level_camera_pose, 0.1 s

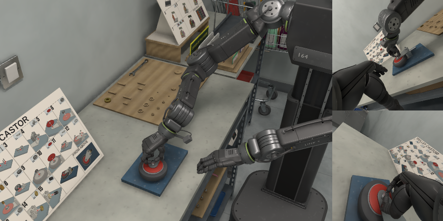R -48 875 847, -7 100 -3, -91 -8 -40, 4, tips 15 27 90, 15 49 91, 5 37 56, -8 35 50, -18 34 45. L 152 822 761, -29 96 3, 95 29 -11, 81, tips 13 10 103, 18 -89 104, 3 -90 105, -11 -90 102, -24 -88 86. Base. Camera 938, 0 61 79, 100 0 0
R488719462493600497409492460004t500500500i500500500m500500500r500500500l500500500 L538705440471596503595529489081t500500500i500500500m500500500r500500500l500500500 B500500500

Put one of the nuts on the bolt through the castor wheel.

R488719462493600497409493460000t501502499i501497499
